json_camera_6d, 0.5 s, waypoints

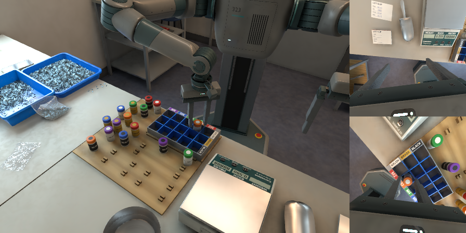R 88 21 906, 0 74 67, -99 11 -13, 45. L 421 48 625, 0 74 67, -93 -24 27, 128. Base. Camera 689, 0 -75 -67
{"right": {"position": [0.088, 0.021, 0.906], "rotation": [0.169, 0.658, -0.734, -0.986, 0.112, -0.126], "gripper": 0.045}, "left": {"position": [0.421, 0.048, 0.625], "rotation": [-0.363, 0.623, -0.693, -0.932, -0.242, 0.270], "gripper": 0.128}, "base": [0.000, 0.000, 0.000]}

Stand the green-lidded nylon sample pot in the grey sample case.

{"right": {"position": [0.066, 0.041, 0.820], "rotation": [0.169, 0.656, -0.736, -0.986, 0.113, -0.126], "gripper": 0.045}, "left": {"position": [0.421, 0.048, 0.625], "rotation": [-0.363, 0.623, -0.693, -0.932, -0.242, 0.270], "gripper": 0.128}, "base": [0.000, 0.000, 0.000]}
